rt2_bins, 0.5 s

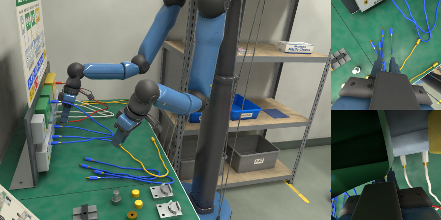R 616 -21 69, 28 13 -95, -1 -99 -14, 12. L 421 335 145, 34 -31 -89, -67 -74 0, 24. Base. Camera 528 1146 613, -29 -87 -39, -96 28 7

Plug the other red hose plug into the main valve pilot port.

0 131 129 129 127 130 130 254 128 128 128 128 128 128 190 128 128 128
